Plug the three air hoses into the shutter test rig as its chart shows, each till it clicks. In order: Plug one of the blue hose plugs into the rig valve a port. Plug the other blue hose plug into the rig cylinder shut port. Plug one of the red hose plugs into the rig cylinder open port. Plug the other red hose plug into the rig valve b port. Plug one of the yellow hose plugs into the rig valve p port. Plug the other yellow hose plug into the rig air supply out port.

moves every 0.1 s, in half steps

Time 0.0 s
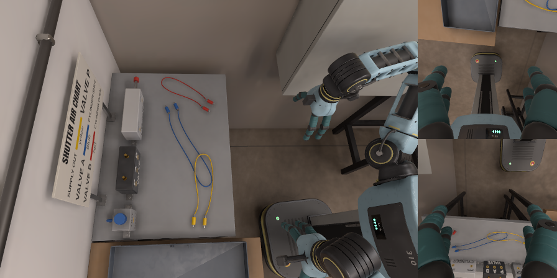C569 R584670338500600500512500401112t519434631i519566631m481566631r481434631e655629362 L564668244500600500488500599112t519566631i519434631m481434631r481566631e605628181

R502498498 L502500498
hold
hold
L504498498
L504498498
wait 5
B502498506
B506494520
B512489538
B517485553
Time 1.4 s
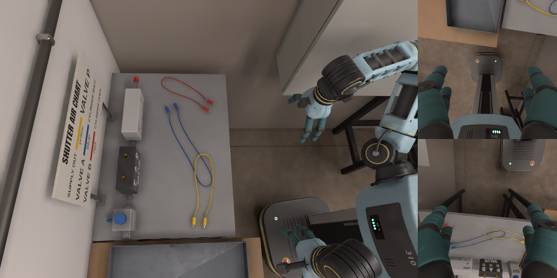C569 R577670335500600500518500402112t519434631i519566631m481566631r481434631e646629363 L563668240500600500482500598112t519566631i519434631m481434631r481566631e606628179

B519483561
B519483561
B517485553
B512489539
B506495520
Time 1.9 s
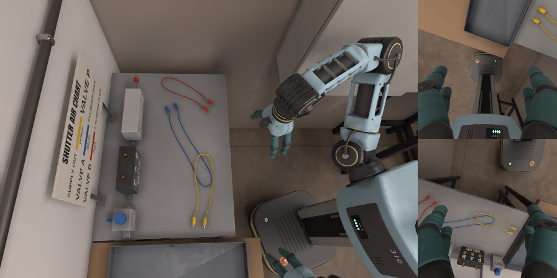C569 R551670322501600500536500407112t519434631i519566631m481566631r481434631e615629363 L556668226501600500464500593112t519566631i519434631m481434631r481566631e612628175

B501496510
B499490515
R504500502 B499481529
B500472543
B501464555
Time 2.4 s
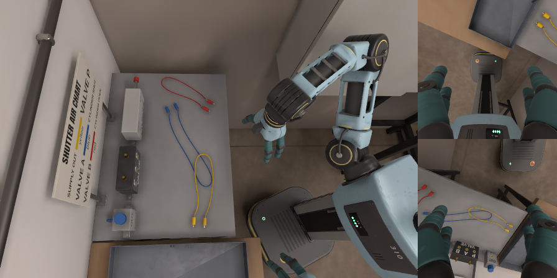C569 R545670320500600500544500410112t519434631i519566631m481566631r481434631e604629366 L558668224500600500456500590112t519566631i519434631m481434631r481566631e617628179

B501458564
B501455571
B501452575
B501451577
B501451576
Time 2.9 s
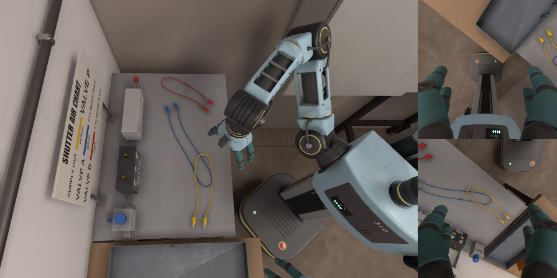C569 R522670312500600500566500425112t519434631i519566631m481566631r481434631e567629371 L559668223500600500434500575112t519566631i519434631m481434631r481566631e628628193

B501453573
B501457567
B501463558
B500470547
B500478534
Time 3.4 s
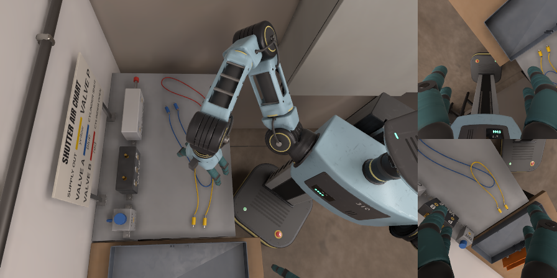C569 R504671299500600500581500442112t519434631i519566631m481566631r481434631e535629367 L560668221500600500419500558112t519566631i519434631m481434631r481566631e635628208

B500487521
hold
hold
hold
hold
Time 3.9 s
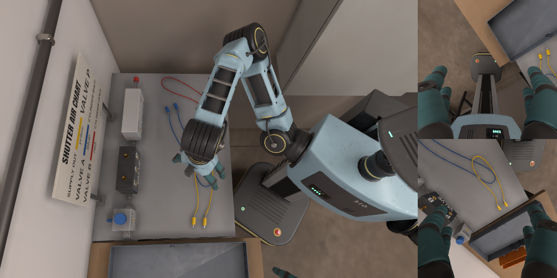C569 R502670296500600500583500445112t519434631i519566631m481566631r481434631e530629366 L562668220500600500417500555112t519566631i519434631m481434631r481566631e636628211

hold
hold
hold
hold
hold
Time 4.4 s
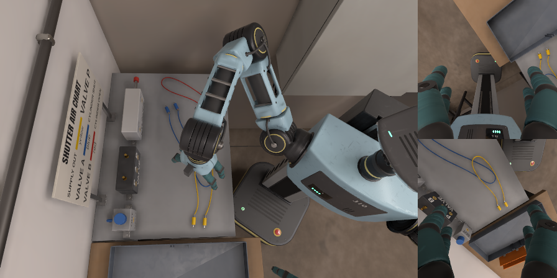C569 R502670297500600500583500445112t519434631i519566631m481566631r481434631e530629366 L561668221500600500417500555112t519566631i519434631m481434631r481566631e636628211

R504494500 L504496502
R502486502e498488500 L502486502e498488500
R502474502e498474500 L502474502e498474500
R502460502e498460500 L504460500e498460500
R504448500e500450498 L504450500e498452502
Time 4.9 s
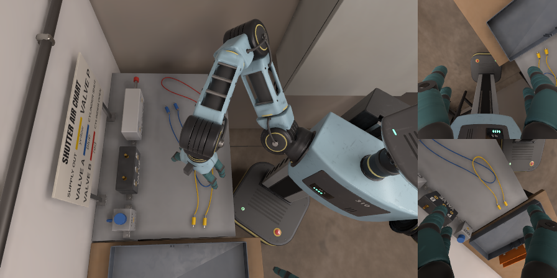C569 R502667297500600500583500445112t519434631i519566631m481566631r481434631e530626366 L561664221500600500417500555112t519566631i519434631m481434631r481566631e636624211

R504436500e500446496 L504436500e496448504
R504438500e500446496 L504438500e496448502
R504442500e500448498 L504442502e498448502
R504448500e500450500 L504450502e498450500
R502448500e500450500 L504450500e498450500
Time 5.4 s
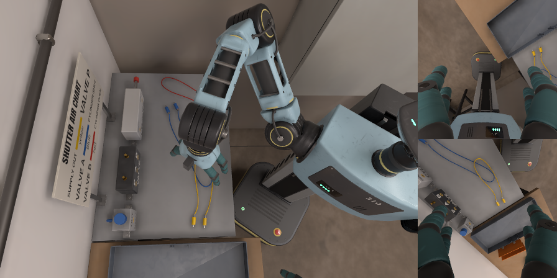C569 R502654297500600500583500445112t519434631i519566631m481566631r481434631e531614366 L561652221500600500417500555112t519566631i519434631m481434631r481566631e636613211

R502450502e498450500 L504452500e498452500
R504450502e498450500 L504450500e498450500
R504448502e500448500 L504448502e498450500
R504450500e498448500 L504448502e498450500
R504448500e498448498 L504448502e498450500
